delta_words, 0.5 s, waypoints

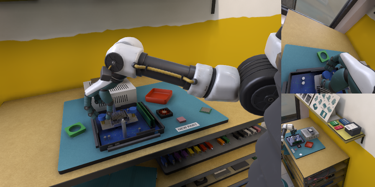R -145 286 472, -1 100 -1, -96 0 28, 29, tips 15 25 124, 24 69 125, 6 69 125, -10 40 65, -22 40 58. Base. Camera 356, -3 42 91, 100 7 0

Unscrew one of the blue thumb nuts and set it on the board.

R left 1 down 1 away 1 cw 61 tipright 1 open 1t500500500i500500500m500499500r500500500l501499502 B500500500
